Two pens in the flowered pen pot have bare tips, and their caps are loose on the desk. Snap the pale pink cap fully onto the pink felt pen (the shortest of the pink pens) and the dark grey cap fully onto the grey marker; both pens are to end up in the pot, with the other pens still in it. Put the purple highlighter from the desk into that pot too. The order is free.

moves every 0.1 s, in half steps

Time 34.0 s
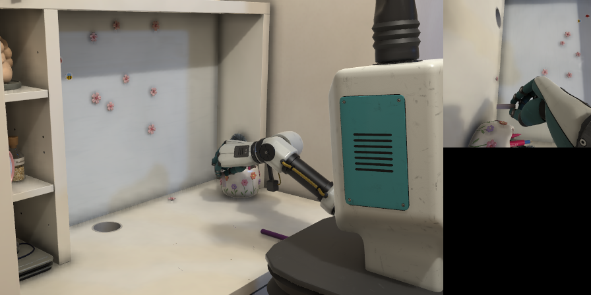C514 R502607612472558576405475483000t516537624i522557626m505543614r490538606l479542598e589609525

R523562485503492524500
R518544492504494517500
hold
R503502497500500503500
hold
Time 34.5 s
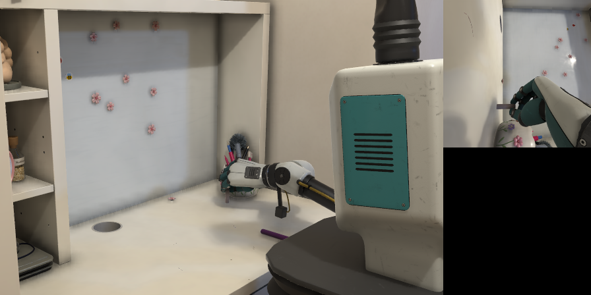C514 R505617610462552576409464479000t516537624i522557626m505543614r490538606l479542598e599611522

R500496497
R500496497
R500500497503500500500
R501504496506500502500
R501508496507500501500
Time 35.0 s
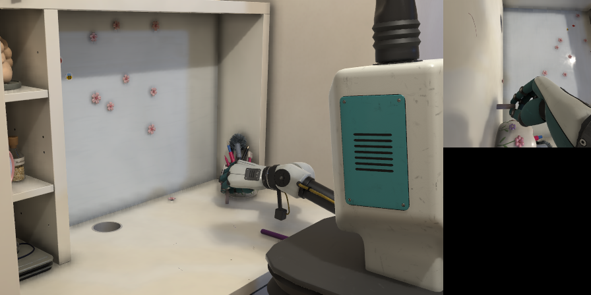C514 R505618610461550577409464478000t516537624i522557626m505543614r490538606l479542598e599611521

R501508496507500501500
hold
hold
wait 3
R498496496
R497496497
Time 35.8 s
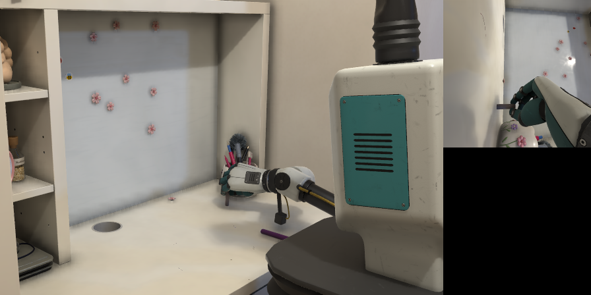C514 R505619610461549578409464478000t516537624i522557626m505543614r490538606l479542598e599611520

hold
hold
hold
Rt507489500i500506500
Rt511487499
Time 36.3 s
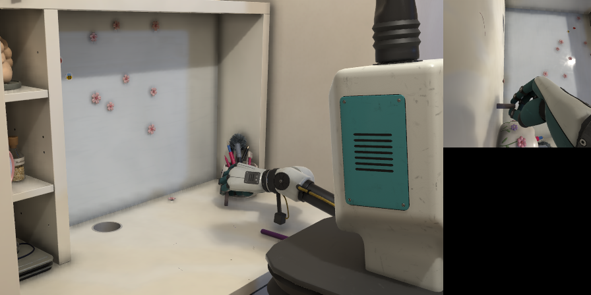C514 R505619610461549578409464478003t520533624i522559626m505543614r490538606l479542598e598611520

Rt511487499i499506500
Rt504490500i500506500
Rt497498501i499505500
Rt495501501
Ri499501499
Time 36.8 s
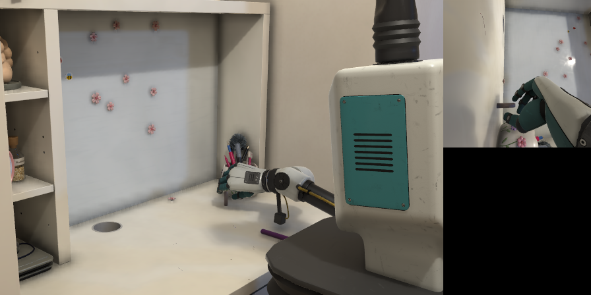C514 R505619610461549578409464478016t523524625i521567626m505543614r490538606l479542598e598611520

Rt498502500
hold
hold
R501494496500494494500
R501492496500488487500
R501490496501482480500
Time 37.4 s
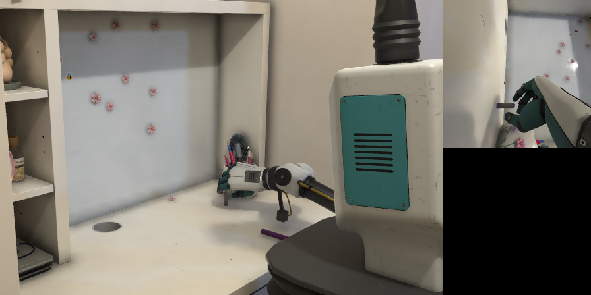C514 R505619609460551576409469473015t522525625i521567625m505543614r490538606l479542598e599611522

R500490494501480474500
R498486493501476472500
R498486493501476472500
R500486494501476472500
R500490494501476472500
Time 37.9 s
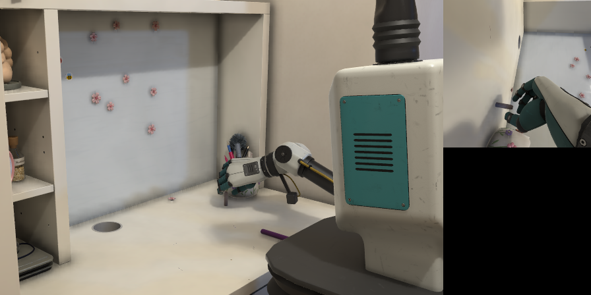C514 R504617608459560569411491455015t522525625i521567625m505543614r490538606l479542598e598606530

R500490494500480476500
R500492494500484482500
hold
R500494497
hold
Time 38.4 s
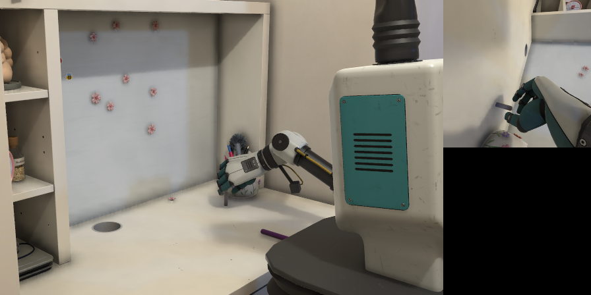C514 R504617607459564565415500447015t522525625i521567625m505543614r490538606l479542598e595603534

R500494497500500500500
R500496497
R496500502
R492508509
R491514511
R494516508
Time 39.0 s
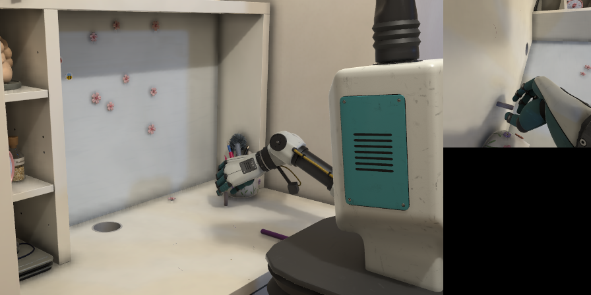C514 R503618609460564565415500447015t522525625i521567625m505543614r490538606l479542598e593603534

R496510502
hold
hold
hold
Rt499511500i501494500
hold
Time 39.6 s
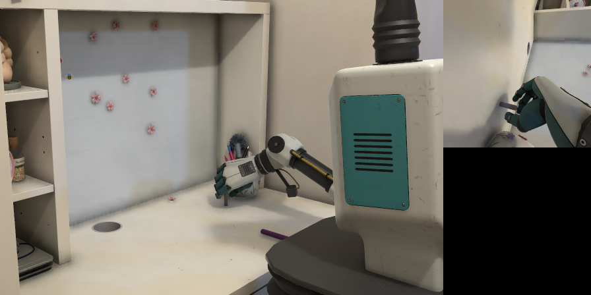C514 R503620610459564565415500447012t522527625i521566625m505543614r490538606l479542598e592604534

Ri500494500
Ri500494500
Ri499494500
Ri500494499
Rt501502500i499494499
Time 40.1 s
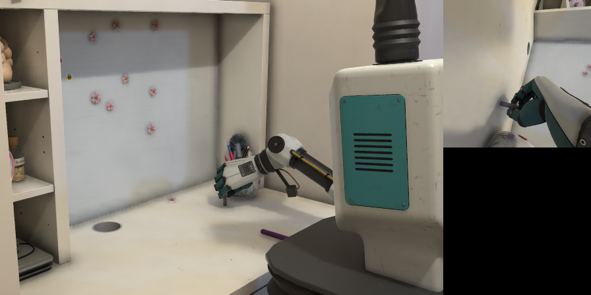C514 R503620610459564565415500447001t521534625i521558626m505543614r490538606l479542598e592604534

Rt501503500i499494499m500500501
Rt501505499i499494499
Rt501507499i500494499
Rt501508498i500493498
hold
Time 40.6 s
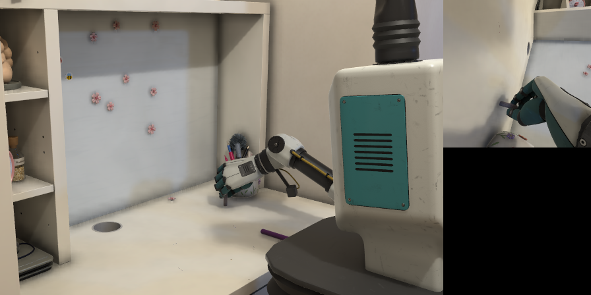C514 R503620610459564565415500447000t521535626i521556626m505543614r490538606l479542598e592604534

hold
R500474497
R500448497501500498500
R496428507501506496500
R493428518498514490500
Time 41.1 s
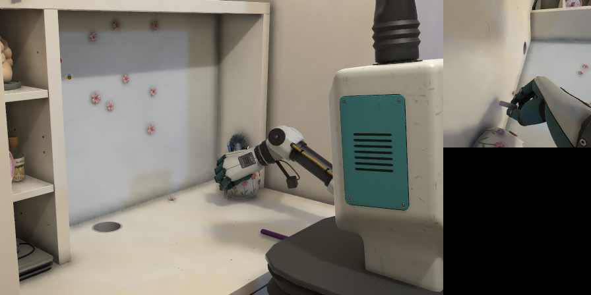C514 R503613610461565566415501448000t522535625i521556626m505543614r490538606l479542598e591602536

R487436531496522486500
R482448540496530480500
R479454546497534479500
R480454548497536476500
R481454550497536476500
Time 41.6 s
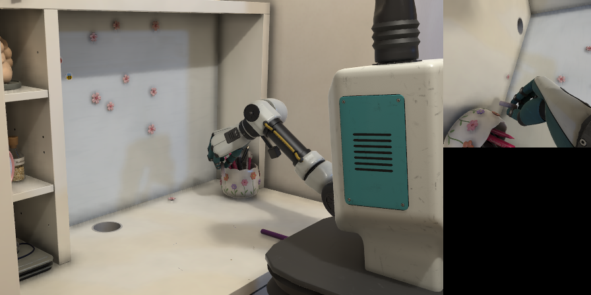C514 R500601621488571569406514470000t522535625i521556626m505543614r490538606l479542598e569595539

R481454550497536476500
R480454548498536477500
R481456547497534479500
R483462541497530482500
R488468532497522485500
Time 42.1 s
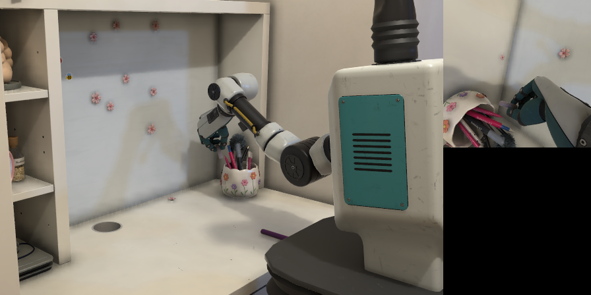C514 R496591633521573565405530496000t522535625i521556626m505543614r490538606l479542598e547577543

R491480516501512490500
R499490504501506496500
hold
hold
R500496497
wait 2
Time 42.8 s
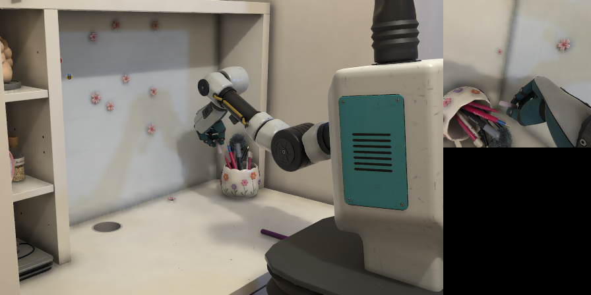C514 R496589635528572563406534502000t522535625i521556626m505543614r490538606l479542598e543571544

R504498511
R506500526
R510502538
R510504538499500502500
R512504539
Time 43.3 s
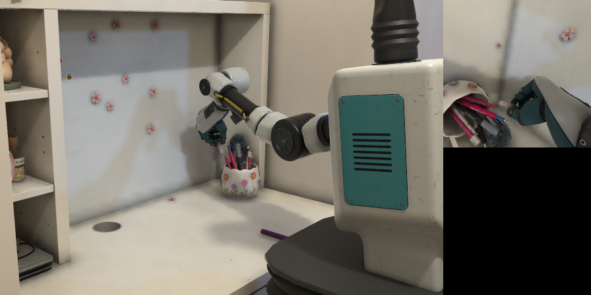C514 R497590642528573563406534502000t522535625i521556626m505543614r490538606l479542598e543564547

R510500535
R506498521
hold
hold
R501496496502500501500
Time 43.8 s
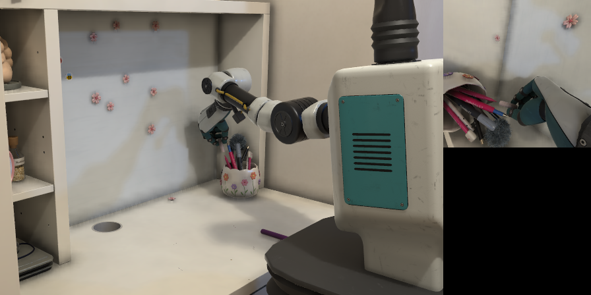C514 R498591647527573563406534502000t522535625i521556626m505543614r490538606l479542598e542557549

hold
hold
R504502493499500502500
R508510491
R508514491
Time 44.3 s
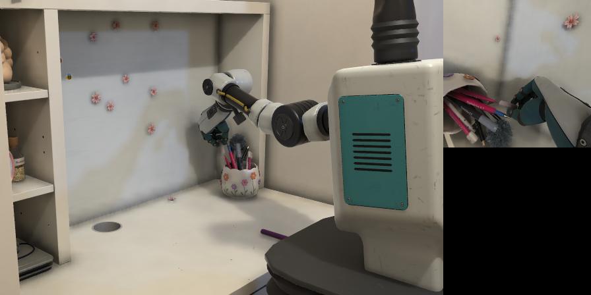C514 R498592647527573563406533501000t522535625i521556626m505543614r490538606l479542598e543559549

R506510492
R506508490
R510506482502500501500
R519498474503500508500
R529488469507500516500
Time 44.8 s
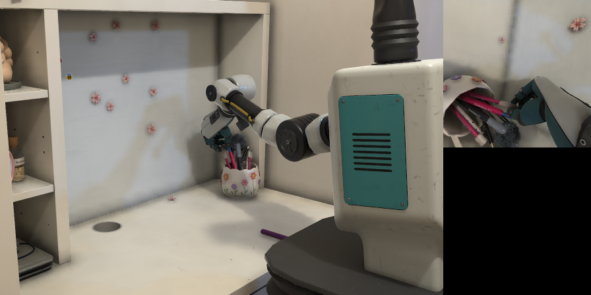C514 R500595644525573563405531502000t522535625i521556626m505543614r490538606l479542598e547568548

R540480466510502522500
R544478461510502525500
R544480458510500525500
R542484457510500525500
R541490458510500525500
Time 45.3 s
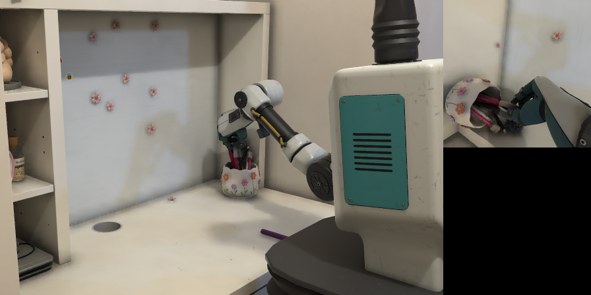C514 R510591636511571569401511504000t522535625i521556626m505543614r490538606l479542598e566589544

R535494462510500522500
R523496473505500515500
hold
hold
hold
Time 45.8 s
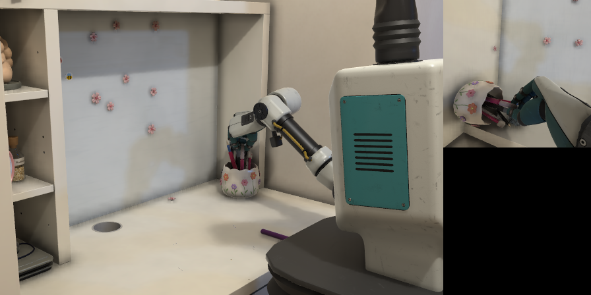C514 R515591631503569572400500505000t522535625i521556626m505543614r490538606l479542598e578595542

hold
R501500498
R503508497497500500500
R501518496491500495500
R500520497485500490500
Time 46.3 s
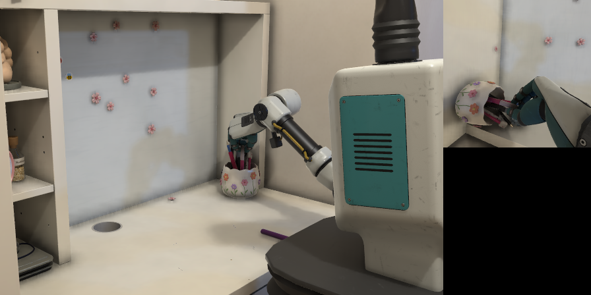C514 R515593631504570571400501505000t521535625i521555626m505542614r490538606l479542598e578595542

R497524497482500482500t500501499i500498499
R497528497483500477500i500499499m500503503
R498528496488500490500t500503498i500501500m499506506
R501520498495500509500t500503498m499509507
R504496498502502525500t500501500i500501500m500501501
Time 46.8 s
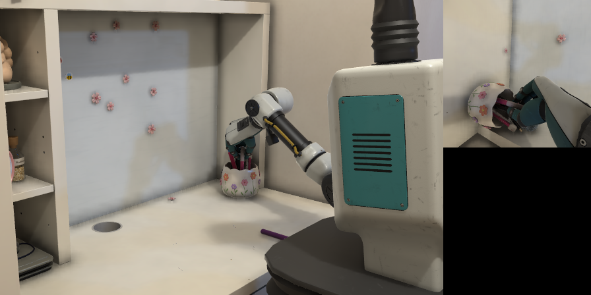C514 R514598631509577563400509504000t521537624i521555625m504546617r490538606l479542598e573593543

R505492494501502530500t500499501m500498498
R502494494501502530500m501496497
R503494497502502525500
R501496498501500508500m500499499
R498496499499498489500
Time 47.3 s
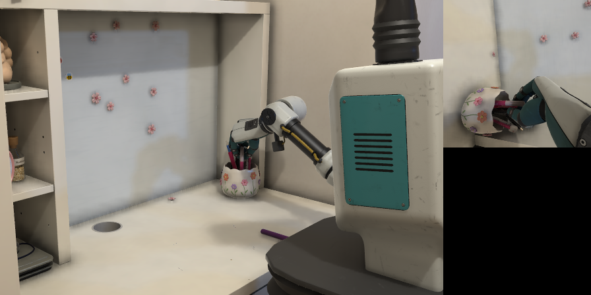C514 R515597630495577564401489506000t521536625i521555625m505543614r490538606l479542598e584595543

R497496497500498476500
R495496496499498473500
R498496496499500473500
R500494497500500479500
R501494498503500497500
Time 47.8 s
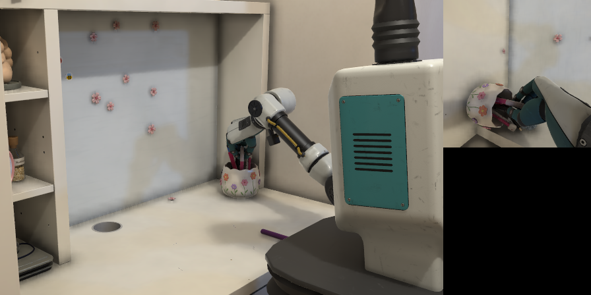C514 R515597630510577563400509504000t521536625i521555625m505543614r490538606l479542598e573593543

R503488497507500514500
R503482497511500515500
R503478497515500510500
R500476497515500505500
R500478497514500502500
